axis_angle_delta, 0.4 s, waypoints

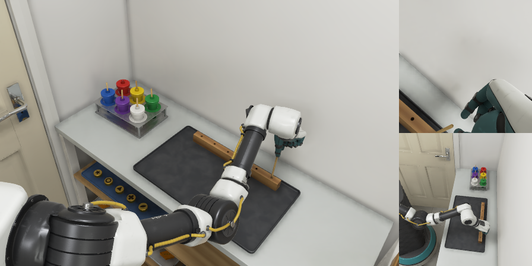R 586 -548 1018, 0 0 -100, 92 -38 0, 7, tips 15 31 124, 15 63 125, 6 43 74, -10 40 66, -21 39 60. Base. Camera -256 -382 1815, 73 8 -67, 15 -99 5

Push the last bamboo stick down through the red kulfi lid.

position: -0.1 0.3 -1.8; gripper: 0.8; thumb: 0.0 0.1 0.0; index: 0.0 0.0 0.0; middle: 0.0 0.0 0.0; ring: 0.0 0.0 0.0; little: 0.0 0.0 0.0
base: 0.0 0.0 0.0
